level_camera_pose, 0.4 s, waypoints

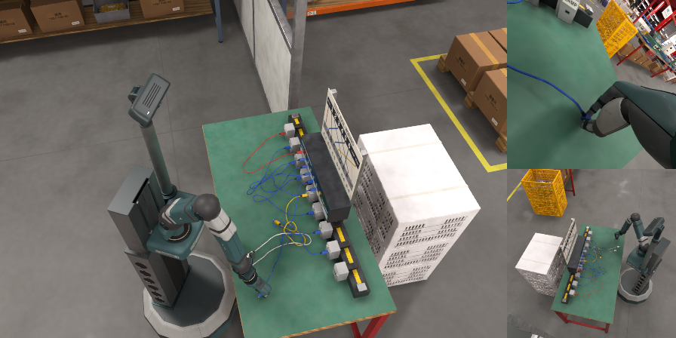R -4 1851 710, -11 99 6, 84 12 -53, 1, tips 15 36 124, 16 60 126, 7 45 63. Base. Camera 1874, -2 80 60, 100 2 0
R499963427489599506584512447001t500500500i500500500m500500500 B500500500

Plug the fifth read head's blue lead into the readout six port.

R499963428490599507584512447007t500495500i500505500
